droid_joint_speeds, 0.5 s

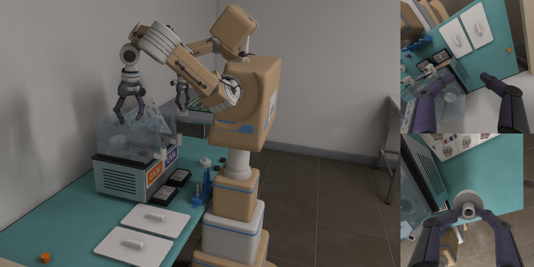R joints 117 38 -121 98 -73 18 -105, 411 -322 328, 0 -1 -100, -33 -94 1, 16, tips 0 -14 145, 0 19 146. L joints 151 45 -128 115 -77 36 37, 347 330 474, 8 -3 -100, 42 91 0, 48, tips 0 33 146, 0 -32 146. Torso joints 589. Base. Camera -262 1301 868, 30 -88 -37, -94 -34 3

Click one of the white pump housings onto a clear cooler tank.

[0.39, -0.57, -0.07, -0.23, 0.03, 0.55, 0.03, 0.99, 0.000, 0.000, 0.000, 0.000, 0.000, 0.000, 0.00, 0.00, 0.00, 0.00, 0.00, 0.00, 0.00, 0.61, 0.000, 0.000, 0.000, 0.000, 0.000, 0.000, 0.000, 0.000, 0.000, 0.000]
